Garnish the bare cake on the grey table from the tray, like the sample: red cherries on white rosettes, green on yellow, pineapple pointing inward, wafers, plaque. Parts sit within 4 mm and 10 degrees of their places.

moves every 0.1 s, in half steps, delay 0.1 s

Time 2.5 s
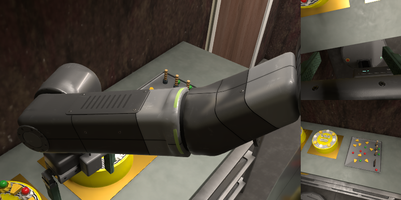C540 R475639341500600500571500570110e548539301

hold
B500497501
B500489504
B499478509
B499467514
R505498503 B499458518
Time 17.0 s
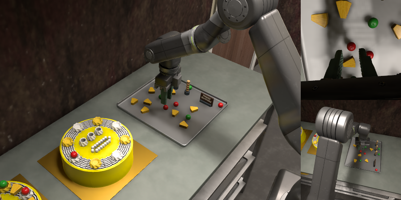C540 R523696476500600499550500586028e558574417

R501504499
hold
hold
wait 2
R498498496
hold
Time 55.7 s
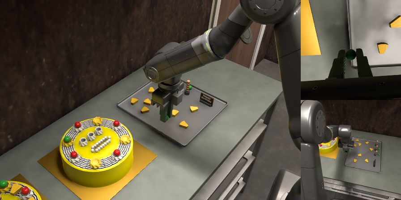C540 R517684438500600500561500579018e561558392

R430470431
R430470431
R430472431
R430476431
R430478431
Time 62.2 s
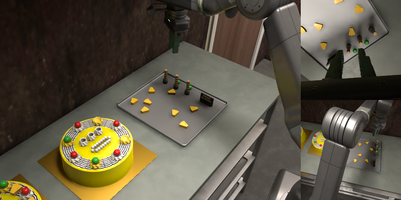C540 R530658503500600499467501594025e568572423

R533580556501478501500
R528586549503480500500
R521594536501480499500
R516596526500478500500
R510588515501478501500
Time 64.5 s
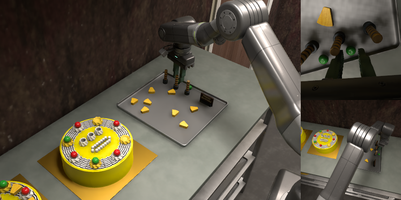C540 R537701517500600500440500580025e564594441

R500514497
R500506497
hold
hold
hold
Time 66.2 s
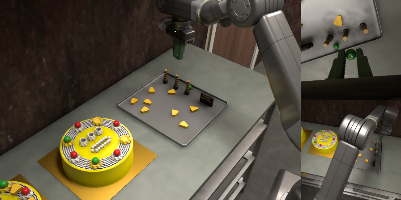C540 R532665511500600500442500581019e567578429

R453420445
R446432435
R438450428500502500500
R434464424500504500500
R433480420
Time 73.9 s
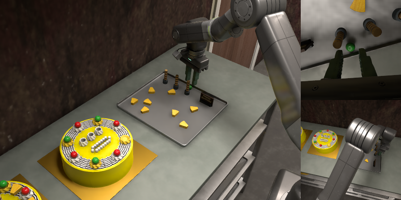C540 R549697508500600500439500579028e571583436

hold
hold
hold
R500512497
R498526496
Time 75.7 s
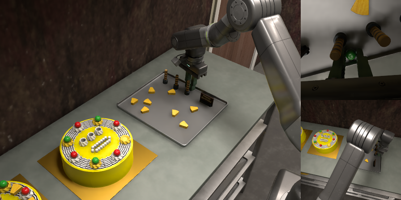C540 R549703508500600500439500579018e569586438

R500424494
R495406490
R492396485500502500500
R487392476
R482396469
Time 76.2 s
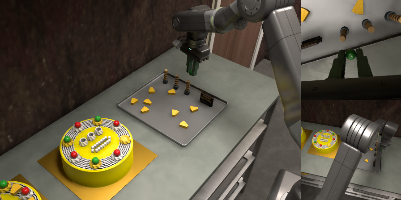C540 R547678505500600500440500580018e574572427

R475402460
R470408450500502500500
R463420437
R455432428
R450450419
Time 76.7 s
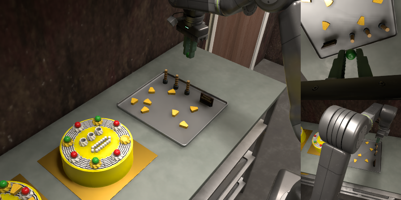C540 R539654492500600500440500580018e575560412

R445464412500502500500
R442480410
R441492408
R441504408
R444512408497502500500
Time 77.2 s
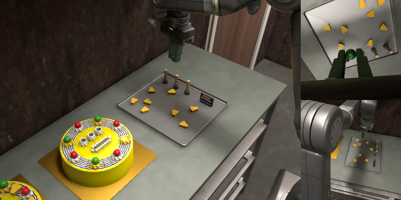C540 R525648471500600501441499581018e573555400

R445520410
R444526411500502500500
R445532412
R447536414
R447542417
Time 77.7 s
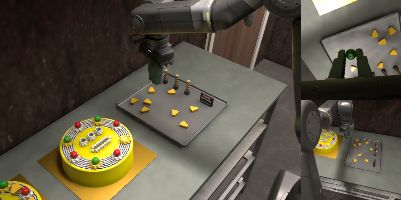C540 R509654447501600500442500582018e568553389

R448546418499502501500
R450552419
R452554422
R460552435
R469544449500502500500
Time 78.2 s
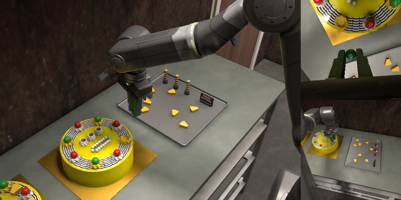C540 R493669423500600500443500582018e556558381

R479536467
R490526482
R497512494
R501502499
hold
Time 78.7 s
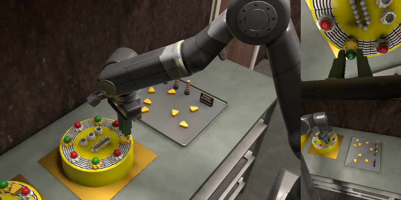C540 R489677417501600500444500583018e552561380

hold
hold
hold
R503500500
R504500501
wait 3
R501512499
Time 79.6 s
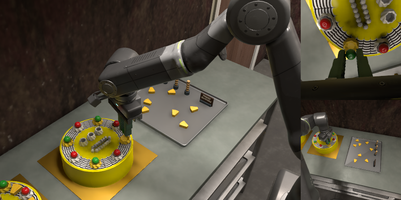C540 R489677417501600500444500583018e552561380

R503524500
R503526500
R503520500
R501512499
R500506500500500503507
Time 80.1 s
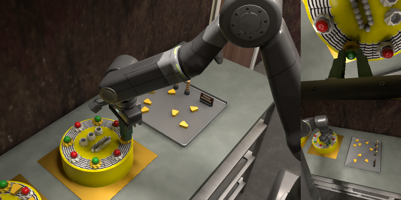C540 R489683417501600500444500583018e549563381

hold
R503498500500500500500
hold
hold
hold
R501486499
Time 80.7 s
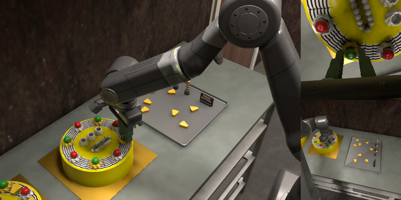C540 R489683417500600500444500583025e549563381

R503472503500502500500
R518468519500514500500
R534474540500528500512
R550490558500534500500
R560504570500534500500
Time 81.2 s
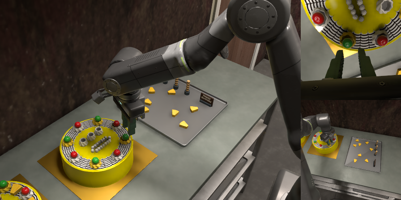C540 R493677421500600500453500588025e553560382

R563514576500534500500
R562520575500534500500
R560524573500534500500
R562526572501534499500
R562530572501534499500
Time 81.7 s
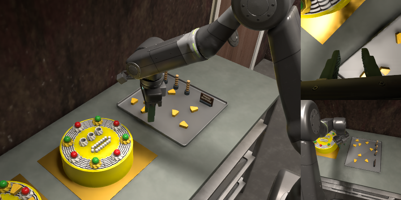C540 R511682443500600499487501599037e558561396

R560532570501534501500
R559532569501534501500
R557534568501534499500
R548534559501534499500
R540530548500532500500
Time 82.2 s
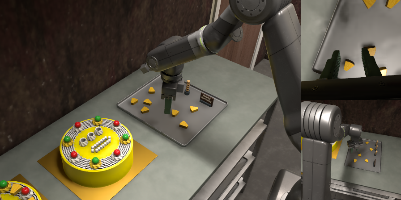C540 R525691461500600500516500599037e561565407

R528524532500522500500
R517520516500512500500
R507510507
hold
hold
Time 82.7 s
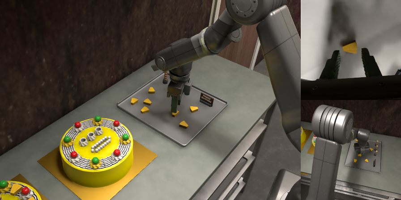C540 R531697469500600499534501594037e561570415

hold
hold
R500498497
R498498496
hold
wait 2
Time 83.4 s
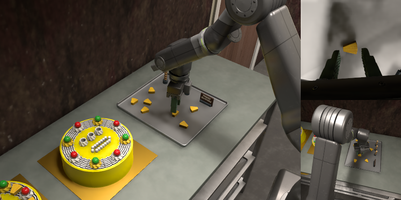C540 R531697469500600499533501594037e561570414

R501514496501502501500
R501528496
R500532497500502500500
R500524497500502500490
R500514497
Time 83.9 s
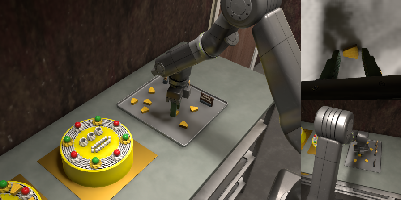C540 R531703468500600500535500594037e559573417

R501506499
hold
hold
hold
hold
R500484497
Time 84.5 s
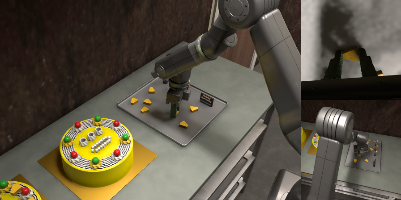C540 R531704468500600500535500594028e559573417

R496470496
R478458485501498499500
R458454472
R439448462500498500500
R429446455
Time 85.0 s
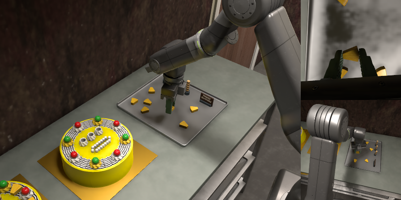C540 R523693463500600500534500594028e558568409

R424448453500498500500
R422452451500496500500
R421454450
R421456450
R421460450499498501500
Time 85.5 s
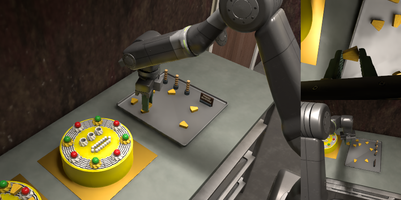C540 R501680450500600500532500595028e553566398

R419464449
R416468449500498500500
R416476449500498500500
R428494454500498500500
R444510463499498501500
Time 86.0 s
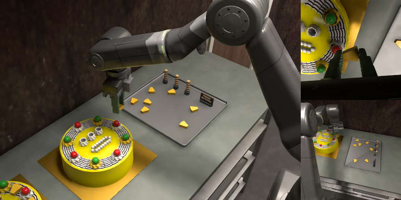C540 R480674438500600500530500595028e546568391

R465518478499498501500
R484520491
R496514496
hold
hold
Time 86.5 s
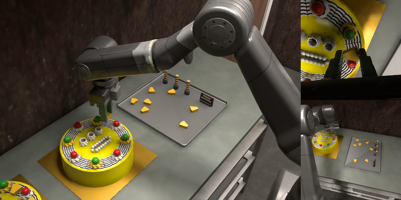C540 R473678434500600500529500596028e540573389

hold
hold
hold
R504498501
hold
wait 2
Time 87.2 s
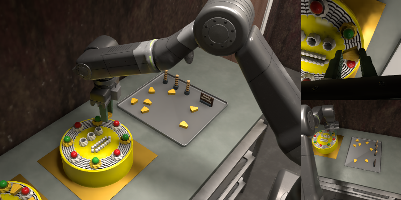C540 R474678434500600500529500596028e541573390

R501516499
R501530499
R501532499
R501526499
R501518499
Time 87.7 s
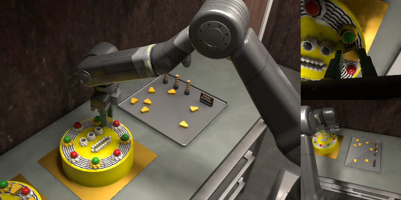C540 R474685434500600500529500596028e538576390

R501508499500500500505
hold
hold
hold
hold
hold
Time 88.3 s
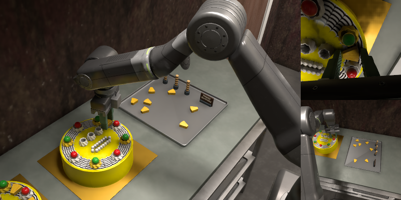C540 R474686434500600500529500596033e538576391

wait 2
R501484501
R503470503
R510462518
R518466539500502500504
R527482564500504500500
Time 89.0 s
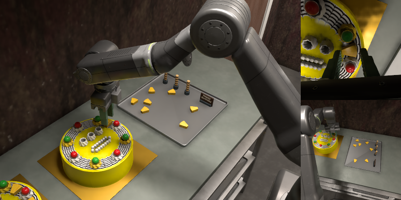C540 R474681435500600500529500596033e540574391

R532502583501504501500
R535518588500504500500
R535526585500504500500
R534530584500504500500
R534534584500504500500
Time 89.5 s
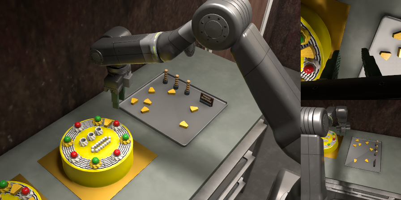C540 R483683459500600500533500594037e542579405

R535538582501504501500
R533538578503504500500
R527536567501504499500
R521534553500504500500
R515526536
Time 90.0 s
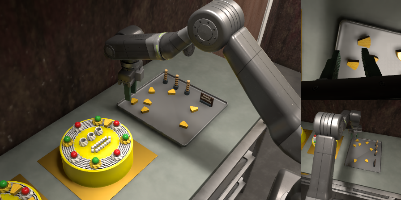C540 R491693480500600500537500593037e543590418

R511518521
R506510508
hold
hold
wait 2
R500498497
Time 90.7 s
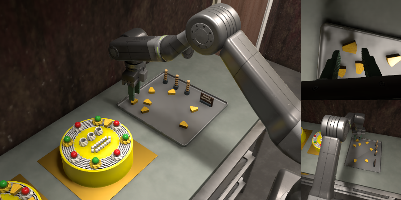C540 R493697484500600500537500593037e543592421

R498498496
hold
hold
hold
R500512497500502500500
R500526497500504500500
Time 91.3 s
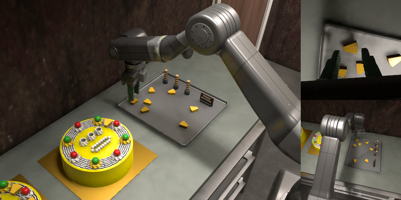C540 R493697484500600500537500593037e542593421

R500530497
R500524497500502500490
R500516497
R501506499
R501500499
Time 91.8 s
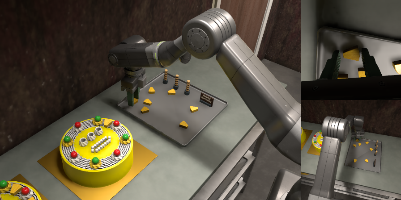C540 R492704484500600499540500592036e541596422

hold
hold
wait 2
R501484499
R500468494501502501500
R498450476501512501500
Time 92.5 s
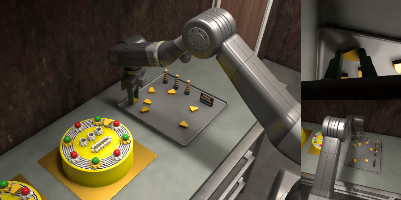C540 R492701483500600500540500592028e542594421

R496442452500524500500
R494436428500528500500
R490438411500528500500
R490440403499528499500
R490446400499528499500
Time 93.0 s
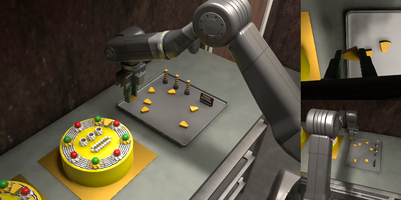C540 R490685464500600500561500579028e545577407

R489452398500528500500
R490456397500528500500
R490462394499528499500
R488470396499528499500
R489486407500528500500
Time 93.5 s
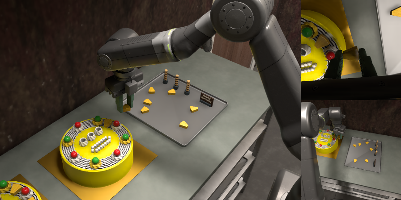C540 R487674436500600500580500560028e549565389

R492504424500528500500
R496518452499520501500
R499522477499510501500
R501514493
hold
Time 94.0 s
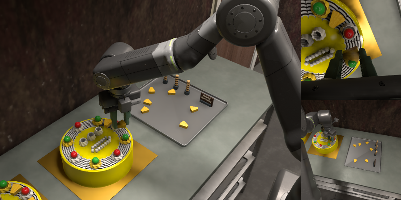C540 R485678424500600500588500547028e549564384

hold
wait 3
R503500503
hold
R503498500
hold
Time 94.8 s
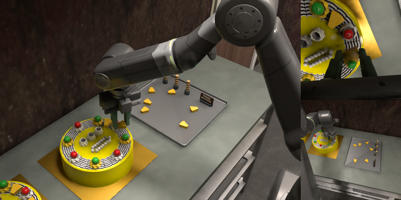C540 R485678425500600500588500547028e548564384

hold
R501516499
R500530497
R499534499
R501526499
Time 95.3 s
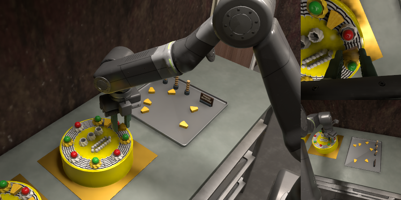C540 R485681424500600500588500547028e547565384

R503516500
R503506500500500500507
hold
hold
hold
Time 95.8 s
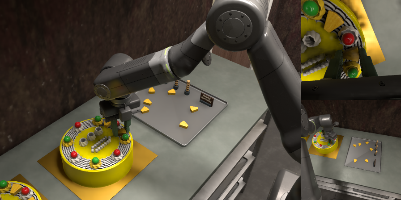C540 R485685424500600500588500547035e545567385

hold
hold
R501484499
R504468501500502500500
R517454514500504500500
R535448527500508500503
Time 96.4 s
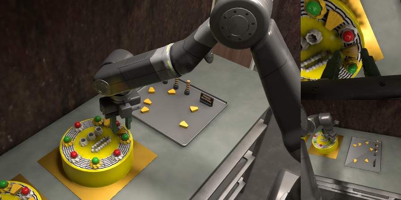C540 R486681425500600500589500546035e546566385

R558462544500510500500
R577482559500510500500
R584500565500510500500
R585510567500510500500
R585516564500510500500
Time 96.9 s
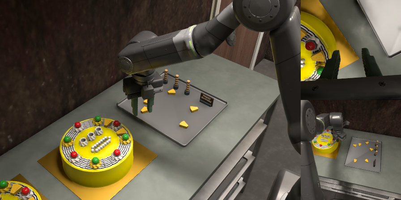C540 R506676441500600500593500537038e559559392

R584522563500510500500
R583526564501508499500
R583528564501508499500
R581532563501510499500
R581534563500510500500
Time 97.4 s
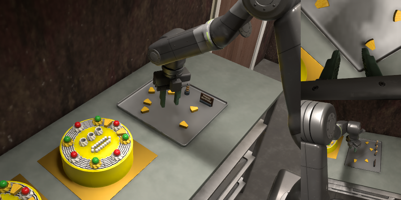C540 R526682457500600500595500530038e564559401

R580536561500510500500
R577540559501510499500
R567538549503510500500
R553534539501510501500
R536528526
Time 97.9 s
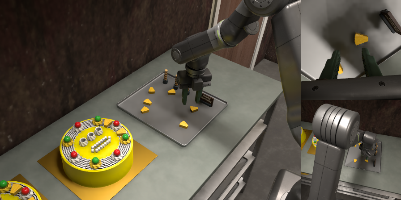C540 R547694473499600500598501520038e571565417

R522522515501502499500
R509510505
R503502500
hold
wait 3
R498498496
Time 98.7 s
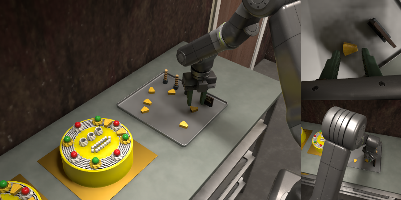C540 R550697476500600500598500519038e571567419

hold
hold
hold
R500514497
R500528497
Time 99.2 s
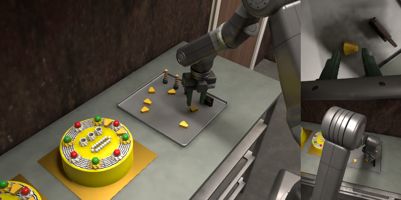C540 R550697475500600500598500519038e570567419

R500530497
R501524499500500500490
R501516499
hold
R500500497
